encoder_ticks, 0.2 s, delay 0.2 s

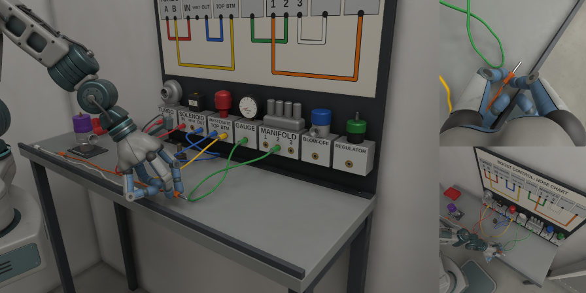R joints -70 103 10 136 9 5 142, 420 -106 35, 32 -40 -86, -95 -9 -31, 27, tips 0 -25 162, 3 0 152, 0 20 124, -21 0 124. Torso joints 561. Base. Camera 61 -771 431, 57 74 -36, 78 -63 -5
1255,3221,2157,3593,2151,2109,3664,27,0,-25,162,3,0,152,0,20,124,-21,0,124,561,0,0,2048

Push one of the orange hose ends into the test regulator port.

1285,3280,2129,3469,2075,2249,3458,12,0,-13,157,1,0,151,0,21,125,-20,0,124,561,0,0,2048
